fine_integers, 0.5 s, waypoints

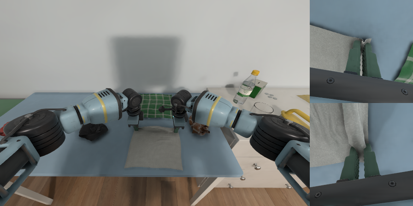R 590 -114 813, 0 0 -100, 100 -1 0, 10. L 601 102 813, 0 0 -100, 100 -2 0, 6. Base. Head 0 40. Camera 191 0 1337, 77 0 -64, 0 -100 0
58989,-11421,81319,-22362,-22057,9,977,60131,10219,81326,22449,21957,-39,567,0,0,0,8,6985

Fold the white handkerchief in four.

58977,-11442,80822,-22348,-22107,97,477,60086,10261,80873,22399,22101,70,56,20,-9,1,3,6984
